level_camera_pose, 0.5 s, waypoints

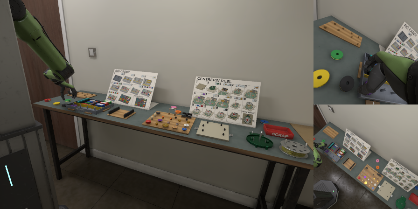R -665 385 1232, -1 100 -2, 60 2 80, 59, tips 15 10 125, 24 84 125, 6 84 126, -10 40 66. Base. Camera 455, 1 32 95, 100 -3 0
R334596558499600498560502580059t500500500i500500500m500500500r500500500 B500500500

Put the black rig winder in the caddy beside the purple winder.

R327598559501600500529499596059i500499500
